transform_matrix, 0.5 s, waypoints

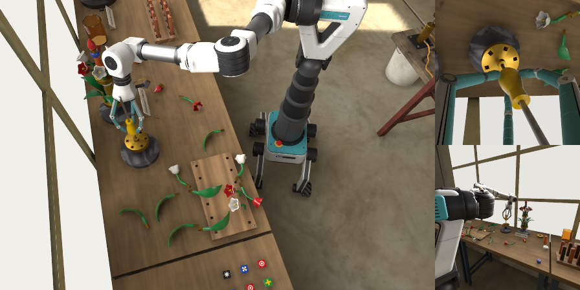R 460 -694 181, 29 3 -96, 96 5 29, 33, tips 0 -20 198, 21 15 200, -19 13 200. Base. Camera 1117 -301 1289, -49 -5 -87, -12 99 1
matrix: -0.060 0.955 0.290 0.460 0.998 0.055 0.026 -0.694 0.009 0.291 -0.957 0.181; gripper: 0.033; thumb: 0.000 -0.020 0.198; index: 0.021 0.015 0.200; middle: -0.019 0.013 0.200
base: 0.000 0.000 0.000

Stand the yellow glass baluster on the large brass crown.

matrix: -0.059 0.954 0.293 0.459 0.998 0.054 0.023 -0.694 0.006 0.294 -0.956 0.138; gripper: 0.018; thumb: 0.001 -0.014 0.197; index: 0.007 0.009 0.196; middle: -0.006 0.009 0.196
